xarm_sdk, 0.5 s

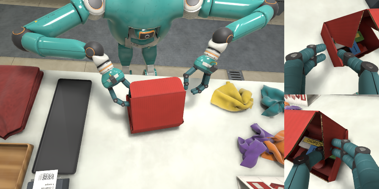R 545 -108 141, 66 49 -57, 47 -86 -19, 0, tips 0 -8 146, 12 8 146, -12 7 146. L 505 165 146, 58 -45 -68, -37 -89 27, 22, tips 0 20 145, 12 -19 146, -12 -19 146. Base. Camera 801 -123 742, -42 11 -90, 11 99 7
right.set_servo_cartesian([544.6, -108.4, 141.5, -161.4, -53.3, 13.5])
right.set_gripper_position(0)
right.move_thumb(0.0, -8.5, 145.9)
right.move_index(11.5, 7.7, 145.6)
right.move_middle(-11.5, 7.0, 146.1)
left.set_servo_cartesian([505.2, 164.8, 145.9, 158.3, -42.7, -7.4])
left.set_gripper_position(151)
left.move_thumb(0.0, 20.3, 145.4)
left.move_index(11.5, -19.0, 146.4)
left.move_middle(-11.5, -19.4, 146.4)
base.move(0.0, 0.0, 0.0)

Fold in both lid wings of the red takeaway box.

right.set_servo_cartesian([544.9, -108.2, 140.5, -161.2, -53.1, 13.7])
right.move_thumb(0.0, 4.8, 139.6)
right.move_index(11.5, -4.0, 141.1)
right.move_middle(-11.5, 1.3, 144.0)
left.set_servo_cartesian([510.6, 187.5, 158.1, 158.0, -34.8, -4.0])
left.set_gripper_position(152)
left.move_thumb(0.0, 20.5, 145.8)
left.move_index(11.5, -18.8, 146.4)
left.move_middle(-11.5, -19.2, 146.3)
base.move(0.0, 0.2, 0.0)
